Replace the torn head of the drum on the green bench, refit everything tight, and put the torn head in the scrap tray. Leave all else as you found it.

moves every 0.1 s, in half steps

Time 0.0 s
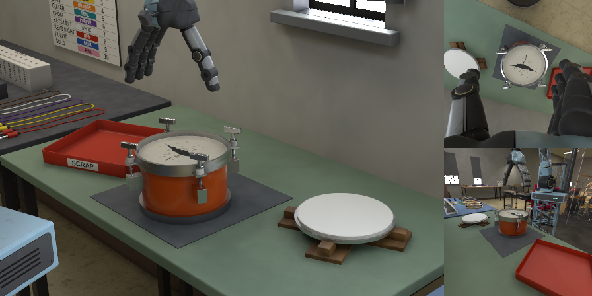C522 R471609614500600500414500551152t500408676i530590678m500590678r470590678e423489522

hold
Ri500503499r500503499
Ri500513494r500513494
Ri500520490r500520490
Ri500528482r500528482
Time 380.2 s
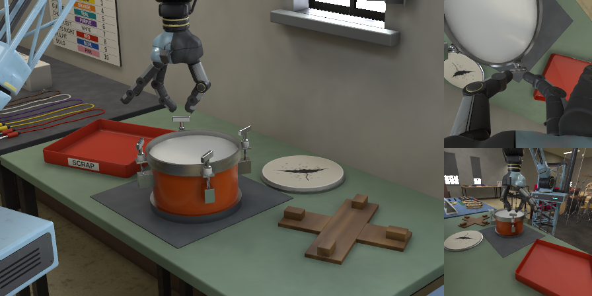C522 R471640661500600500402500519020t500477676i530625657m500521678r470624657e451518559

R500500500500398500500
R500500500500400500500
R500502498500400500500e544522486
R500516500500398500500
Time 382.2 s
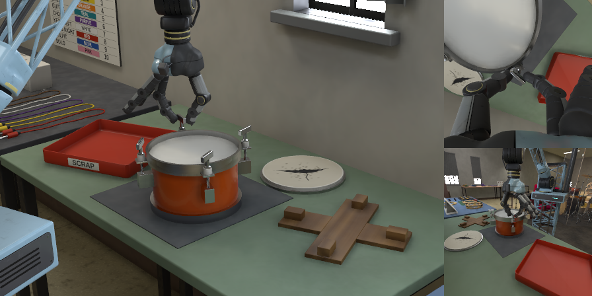C522 R471647661500600500410500544021t500477676i530625657m500521678r470624657e450520563

R500498500500604500500
R500498500500604500500
R500500500500604500500
R500500500500602500500t500501500
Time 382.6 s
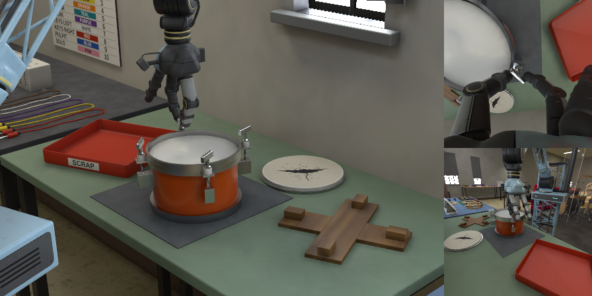C522 R471647661500600500453500588021t500477676i530625657m500521678r470624657e442517566

R498500498500602500500
R498500498500602500500e466494514
R498500500500604500500
R500500500500604500500t500501500
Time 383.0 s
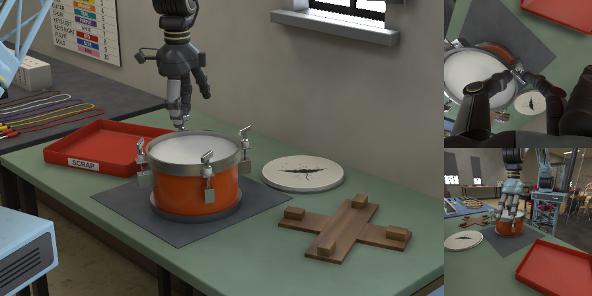C522 R470647661499600500532500595020t500477676i530625657m500521678r470624657e435516569

R500500500500604498500
R500496500500580498500
R500484500500508500500
R502474500500438500500
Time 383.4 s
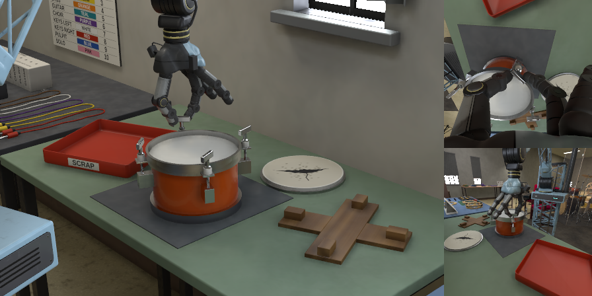C522 R470646661500600500572500569020t500477676i530625657m500521678r470624657e429516572

R502468500500402500500
R500468500500396500500
R500476500500396500500t500499500
R502488500500398500500
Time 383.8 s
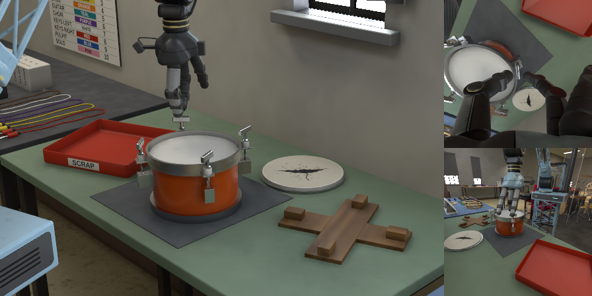C522 R470640661500600500511500599020t500478676i530625657m500521678r470624657e435514566

R500500500498398500500
R500502500498398500500
R500500500500398500500
R502500500500398500500
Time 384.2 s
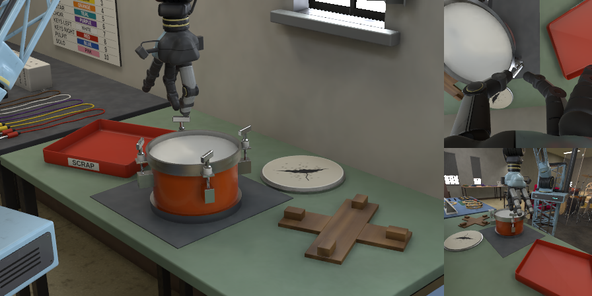C522 R470640661500600500451500587021t500477676i530625657m500521678r470624657e442515563

R500500500500398500500
R500500500500398500500e543514482
R500500498500398500500
R502500498500398500500
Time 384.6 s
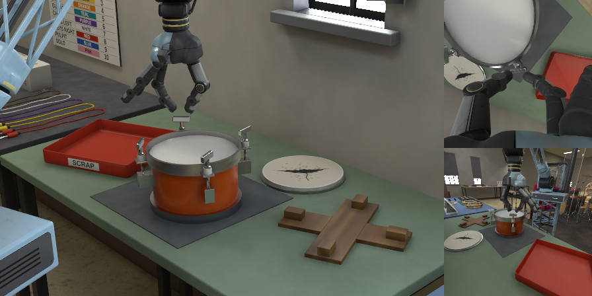C522 R470640661500600500403500525021t500477676i530625657m500521678r470624657e450518560

R500500500498398500500
R500500500498400500500
R502500500500400500500
R500510500500398502500
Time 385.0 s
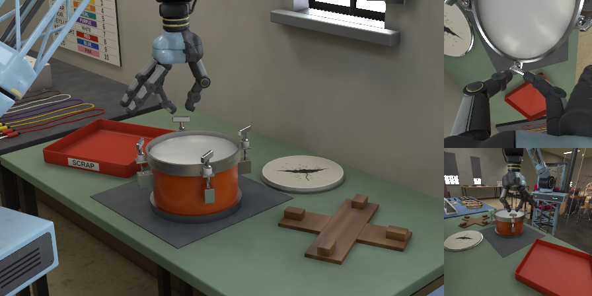C522 R471640661500600500410500456021t500477676i530625657m500521678r470624657e458521557

R500524500500398500500
R500534502500434500500
R500534500500508500500
R500524498500570500500
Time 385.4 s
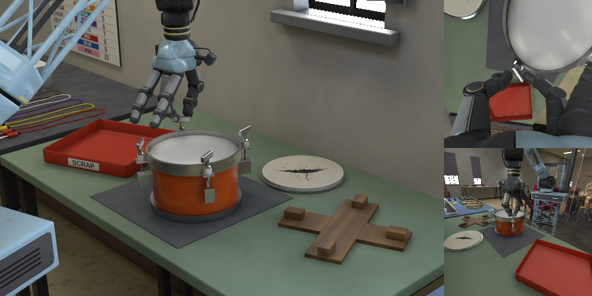C522 R471644661500600500440500420021t500477676i530625657m500521678r470624657e463526557

R498512500500598500500
R498502500500600500500t500501500
R500498500500600500500
R500500498500600500500
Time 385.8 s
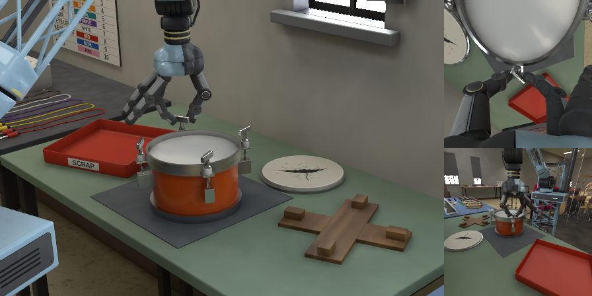C522 R471647661500600500404500473021t500476676i530625657m500521678r470624657e456522561

R500500500500600500500
R500500500500602500500
R500500500500602500500t500501499
R500498498500604500500
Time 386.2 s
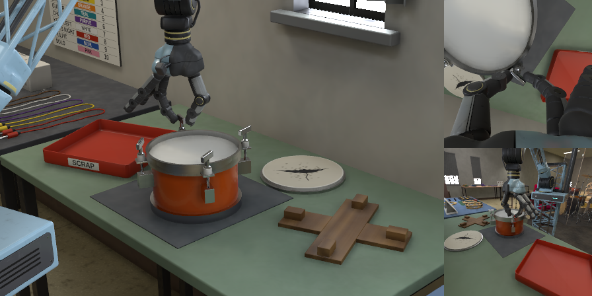C522 R471647661499600500413500550021t500477676i530625657m500521678r470624657e448519564

R500498498500604498500t500501499
R500500500500604498500
R498500500500602500500t500501500
R500500500500602500500
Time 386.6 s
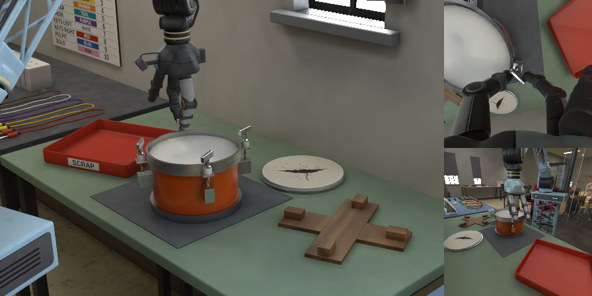C522 R471647661500600500460500592021t500477676i530625657m500521678r470624657e440517567

R500498500500604500500
R498500500500604500500
R498500500500602500500e468496512
R500500500500602500500
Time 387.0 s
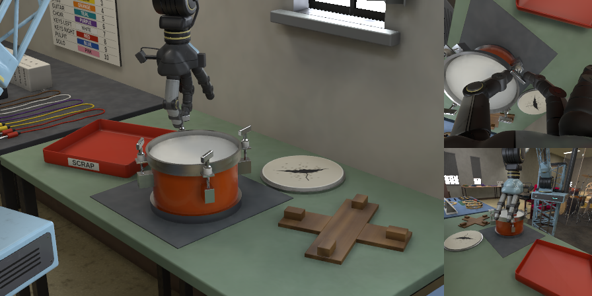C522 R471647661499600500539500592020t500477676i530625657m500521678r470624657e433516570

R500500500500602498500
R500492500500554498500t500501500
R498480500500476500500
R502470500500418500500
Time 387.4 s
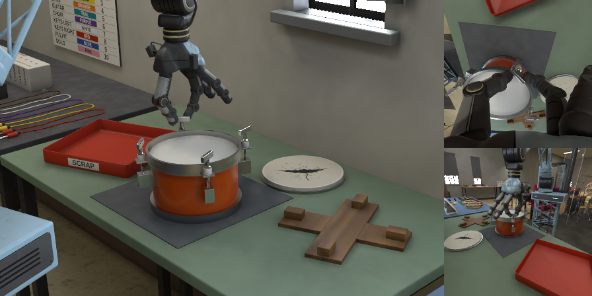C522 R470645661500600500568500573020t500477676i530625657m500521678r470624657e429516572

R502468498500398500500
R500472500500396500500t500499500
R500482500500398500500
R502494500500398500500
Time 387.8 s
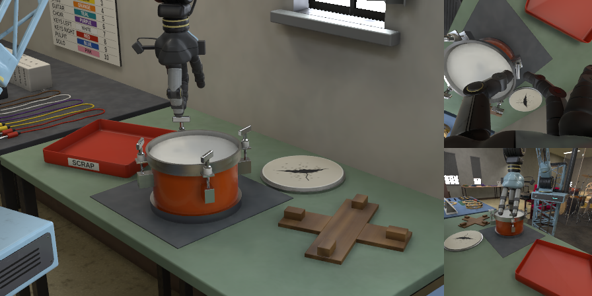C522 R470640661500600500503500600020t500477676i530625657m500521678r470624657e435514566

R500500500500398500500
R502500500500398500500
R502498500498398500500
R500500500498398500500
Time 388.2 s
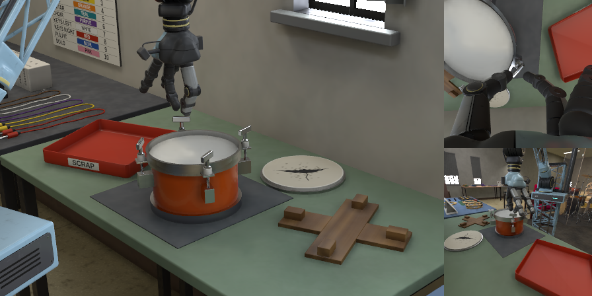C522 R471640661500600500444500583021t500477676i530625657m500521678r470624657e442515563

R500500500500398500500
R500502500500400500500
R500500500500400500500
R500500500500398500500
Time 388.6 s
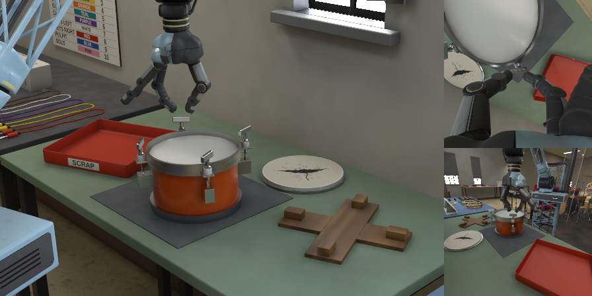C522 R471640661500600500404500527021t500477676i530625657m500521678r470624657e449518560

R500500500500398500500
R500500498498398500500
R500504500498398500500e546524485
R500516500500398500500
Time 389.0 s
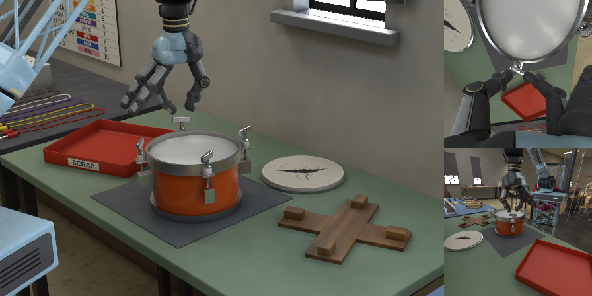C522 R470640661501600500414500449021t500477676i530625657m500521678r470624657e457521557

R502528500500402502500
R500526500500430502500
R500512500500468500500
hold
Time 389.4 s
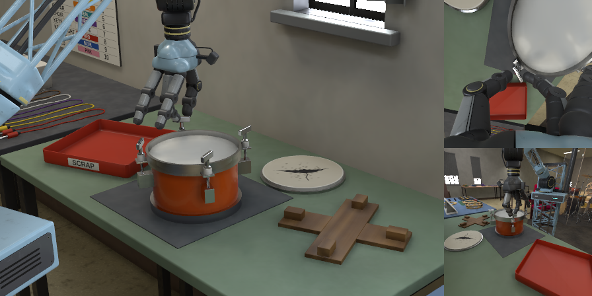C522 R471644661500600500448500414021t500477676i530625657m500521678r470624657e464526556

R498498500
hold
hold
R500510498500540500500
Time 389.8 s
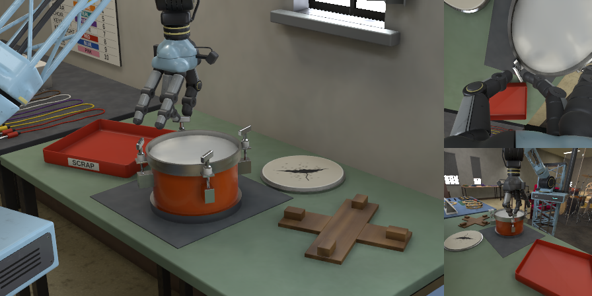C522 R471644661500600500448500415021t500477676i530625657m500521678r470624657e464526556

R500520500500578500500
R498518500500598500500
R498506500500598500500
R500498498500600500500t500501500
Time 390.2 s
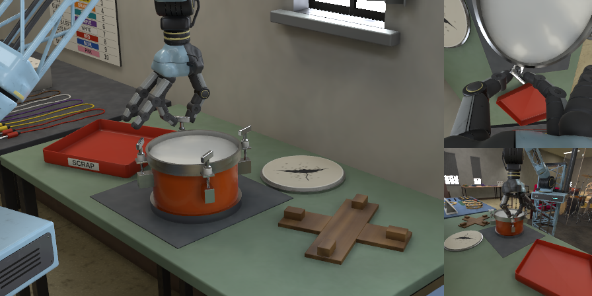C522 R470647661500600500413500451021t500477676i530625657m500521678r470624657e458523560

R502498500500602500500
R500500500500604500500
R500498500500604500500
R500500498500604500500
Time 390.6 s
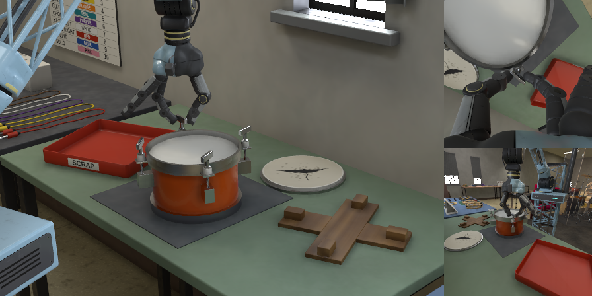C522 R471647661500600500404500529021t500477676i530625657m500521678r470624657e450520563

R500500500500604500500
R500500500500602500500
R500500500500602500500
R500500500500604500500
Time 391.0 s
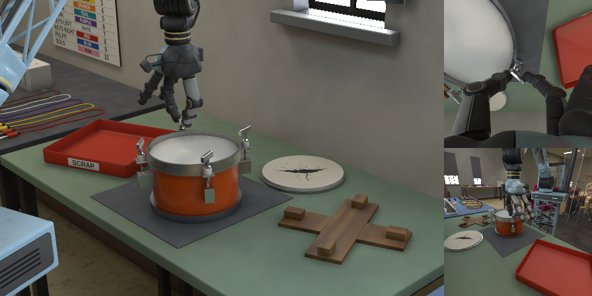C522 R471647661499600500447500585021t500477676i530625657m500521678r470624657e442518566

R498498498500604498500
R498498500500602498500
R498500500500602500500t500501499
R500500500500604500500
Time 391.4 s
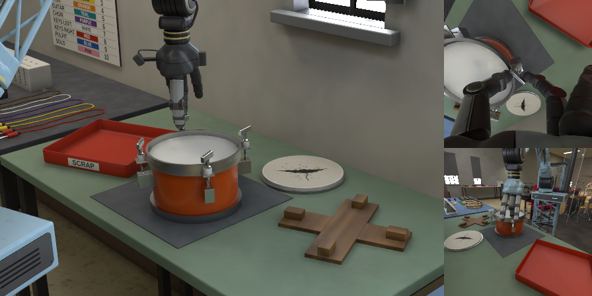C522 R471647661500600500507500600021t500477676i530625657m500521678r470624657e434517570

R500500500500604500500
R498500500500602500500t500501500
R500496500500574500500
R500484500500500500500
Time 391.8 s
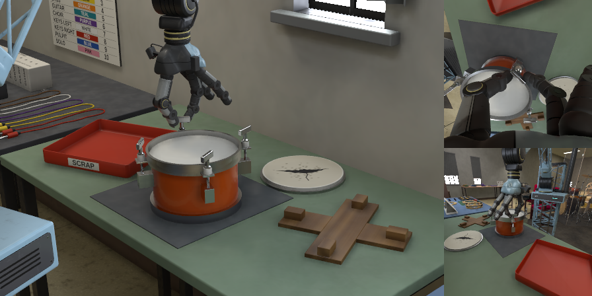C522 R470647661499600500571501571020t500477676i530625657m500521678r470624657e427516573

R500472500500432498500t500501500
R502466498500400500500
R500468500500396500500
R502480500500398500500t500499500
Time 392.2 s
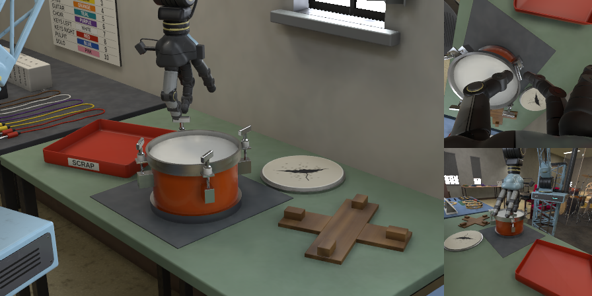C522 R470641661500600500526500596020t500478676i530625657m500521678r470624657e432514568

R502490500500398500500
R502500500500398500500
R500500500500398500500
R500500500500398500500
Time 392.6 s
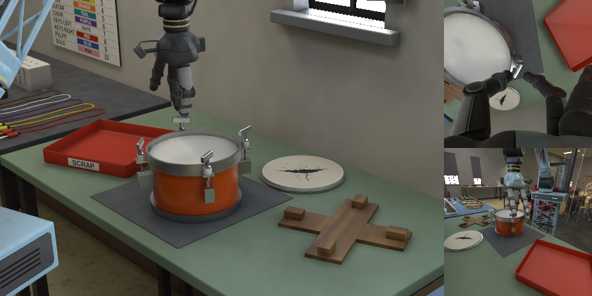C522 R471640661500600500457500590020t500477676i530625657m500521678r470624657e439515565

R500498500500398500500
R502500500498398500500
R500502500498398500500
R500502500500398500500
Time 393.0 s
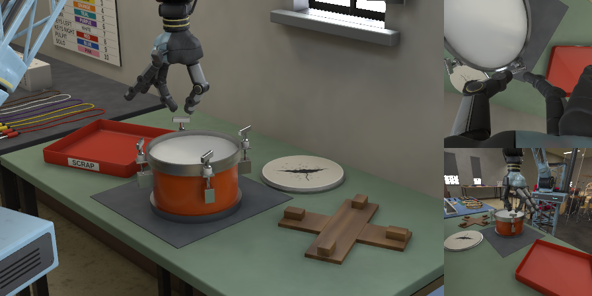C522 R471640661500600500408500540021t500477676i530625657m500521678r470624657e446517562

R500500500500400500500e545514481
R502498498500400500500
R500500500500398500500
R500502500500398502500
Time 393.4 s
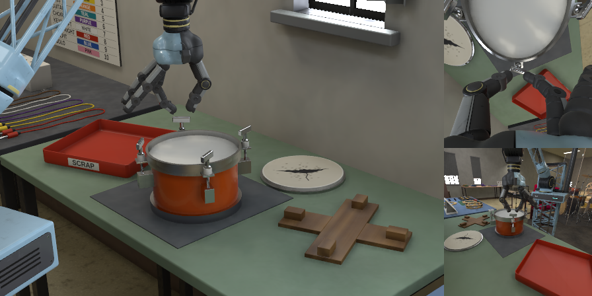C522 R471640661500600500404500471021t500477676i530625657m500521678r470624657e454519558

R500510500500398500500
R502526500500398500500
R500534500500440500500
R498534500500516500500
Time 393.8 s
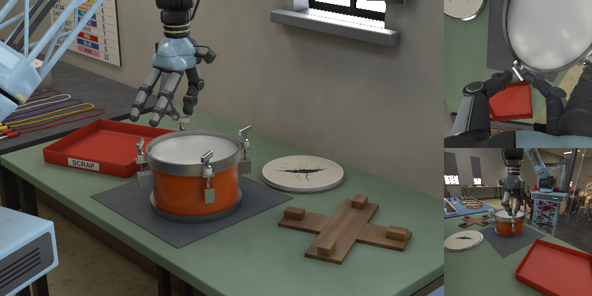C522 R471644661500600500440500420021t500477676i530625657m500521678r470624657e462525557

R498522500500576500500
R496510501500598500500
R500502500500602500500
R502500498500602500500t500501500
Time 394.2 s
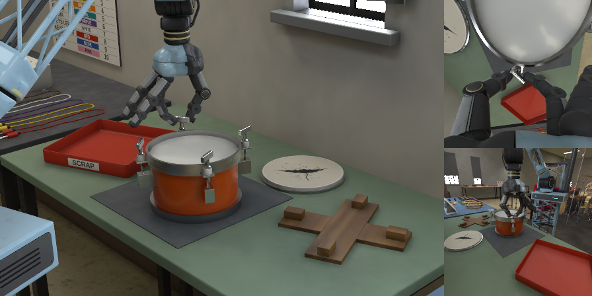C522 R470647661500600500409500458021t500477676i530625657m500521678r470624657e456522560

R500500500500602500500
R500498500500604500500
R500500498500604500500
R500500498500604500500
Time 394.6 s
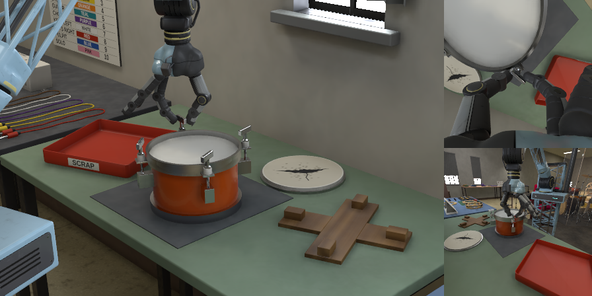C522 R471647661500600500407500537021t500477676i530625657m500521678r470624657e448519564

R500498500500602500500
R500498500500602500500
R498500500500604500500
R498500500500604500500
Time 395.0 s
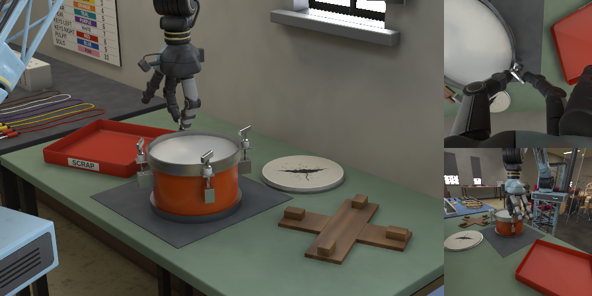C522 R471647661500600500455500589021t500477676i530625657m500521678r470624657e440517567

R498500500500604500500t500501500
R500500500500602500500
R500500500500602498500
R500500500500602498500
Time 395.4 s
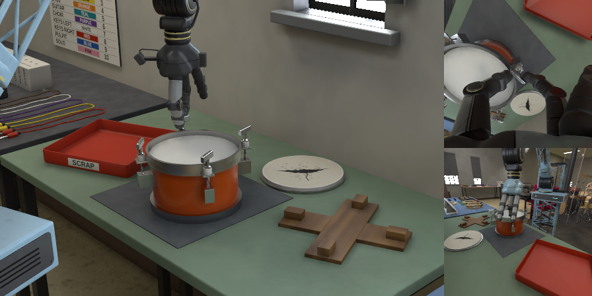C522 R471647661499600500516500599021t500477676i530625657m500521678r470624657e433516571

R498500500500604500500
R500498500500598500500
R500490500500540500500
R500478500500462500500
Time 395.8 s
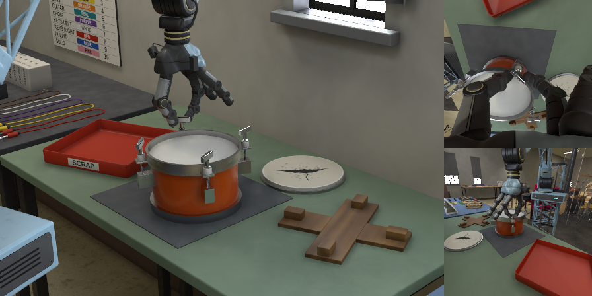C522 R470647661500600500574500567021t500477676i530625657m500521678r470624657e426516573

R502468498500410500500
R504468497500398500500
R500474500500396500500
R500484500500398500500
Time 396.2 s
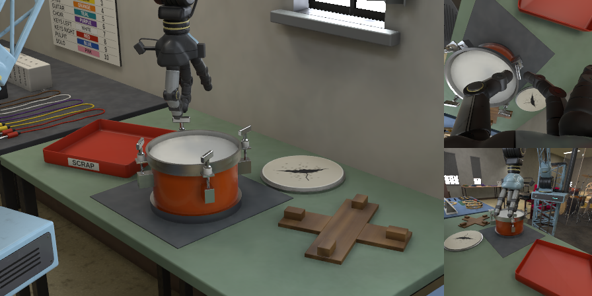C522 R471641661500600500527500596020t500477676i530625657m500521678r470624657e432514568

R500494500500398500500
R500500500500398500500
R500502500500398500500
R502500500500398500500
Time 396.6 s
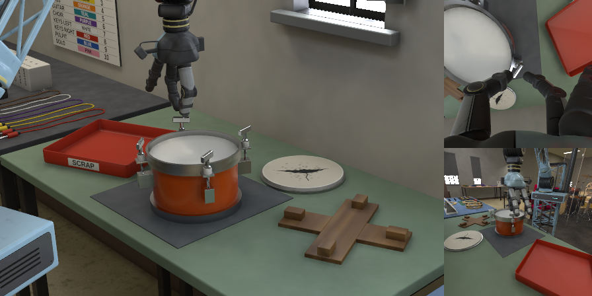C522 R470640661500600500449500586020t500477676i530625657m500521678r470624657e439515565

R502500500500398500500
R500500500500398500500
R500500500500398500500
R500500500500398500500
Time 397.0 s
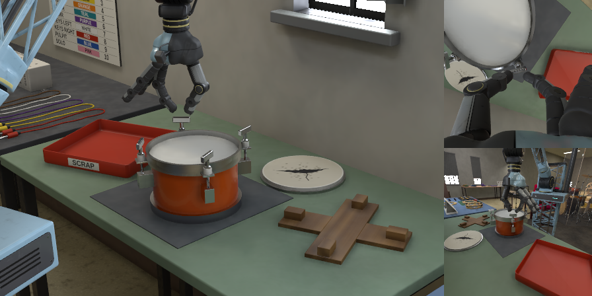C522 R470640661500600500405500532020t500477676i530625657m500521678r470624657e446516561

R500500500498398500500
R500500500498398500500
R500500500500398500500
R502506500500400500500
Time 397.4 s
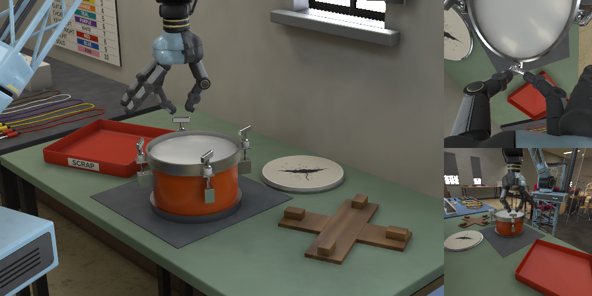C522 R470640661500600500408500462020t500477676i530625657m500521678r470624657e454519559

R500518498500400500500
R500530500500404500500
R500524500500438500500
R500508500500474500500
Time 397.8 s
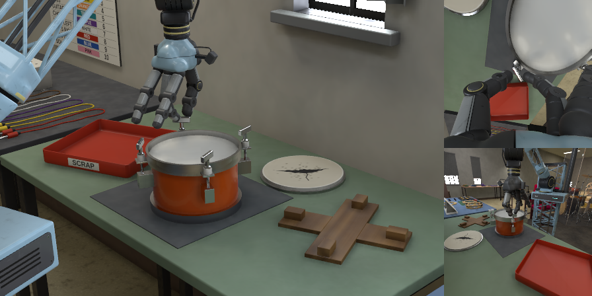C522 R471644661500600500447500415020t500477676i530625657m500521678r470624657e461524557

hold
hold
hold
R500512500500540500500
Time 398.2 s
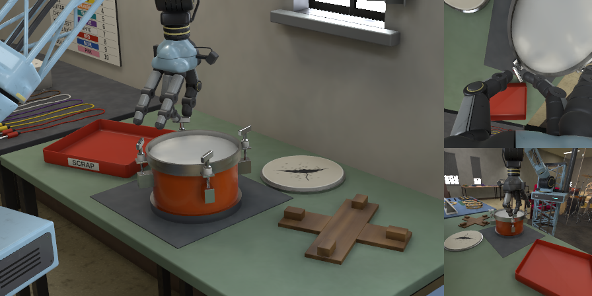C522 R471644661500600500448500414020t500477676i530625657m500521678r470624657e461524557

R500520500500578500500
R500518500500600500500
R500506500500600500500
R500500498500600500500
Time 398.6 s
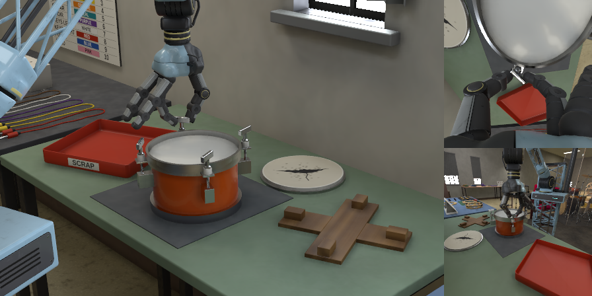C522 R471647661500600500413500451020t500477676i530625657m500521678r470624657e455522561

R500500500500602500500t500500499
R500500500502604500500
R500500498500604500500
R500498498500602500500
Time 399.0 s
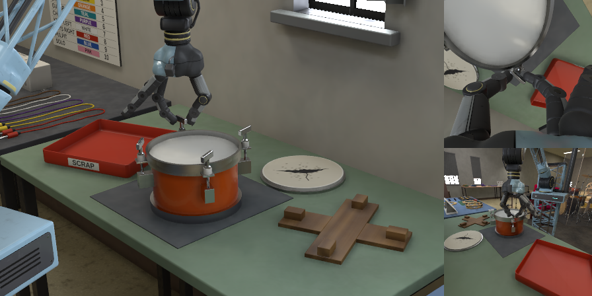C522 R471647661500600500404500529020t500477675i530625657m500521678r470624657e448519564

R500498500500602500500
R498498500500604500500
R498500500500604500500t500500501
R500500500500602500500
